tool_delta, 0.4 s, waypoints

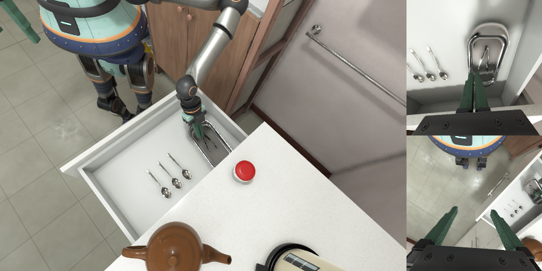R -397 353 387, 0 100 0, 97 0 -23, 80. L 56 705 301, 26 92 -28, 75 -1 66, 3. Camera 804, 9 92 39, 100 -10 0

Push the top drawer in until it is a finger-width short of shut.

R500500500 L545440441503517506497
